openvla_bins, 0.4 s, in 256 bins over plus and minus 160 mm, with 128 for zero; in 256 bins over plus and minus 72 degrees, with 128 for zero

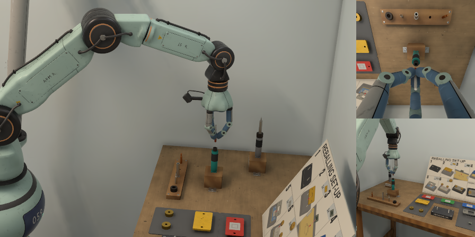R 115 48 1641, -1 91 41, 60 -32 73, 0, tips 0 -8 146, 7 4 147, -8 4 146. Base. Camera 1696, 2 -91 -41

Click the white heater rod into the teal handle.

128 139 134 128 128 128 0 128 128 128 128 128 128 128 128 128 128 128 128
